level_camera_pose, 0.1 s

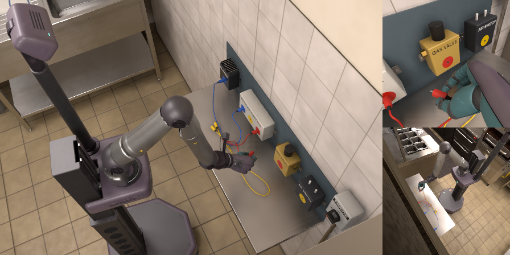R 130 1388 748, 32 72 61, 88 0 -47, 3, tips 17 34 124, 16 60 125, 7 45 63, -10 43 56, -22 42 51. Base. Camera 1541, -7 84 54, 100 9 0
R533847437532572561588500453003t500500500i500500500m500500500r500500500l500500500 B500500500

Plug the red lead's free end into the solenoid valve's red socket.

R541849426545572553576500435000t501513495i502486495l501500500
